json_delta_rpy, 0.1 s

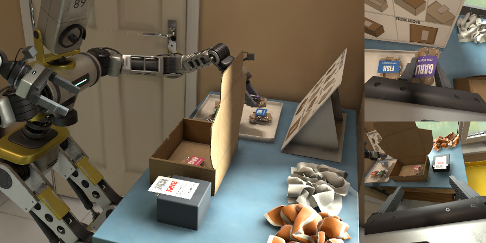R 274 -290 276, 81 31 -50, 32 -95 -8, 110. L 653 256 125, 69 -8 -72, -12 -99 0, 41. Base. Camera 930 -1189 717, -32 85 -42, 93 36 1

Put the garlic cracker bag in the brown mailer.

{"left": {"position": {"x": -25.4, "y": -6.5, "z": 5.2}, "rotation": {"roll": -0.3, "pitch": 1.1, "yaw": 0.5}, "grip": 0.34}}
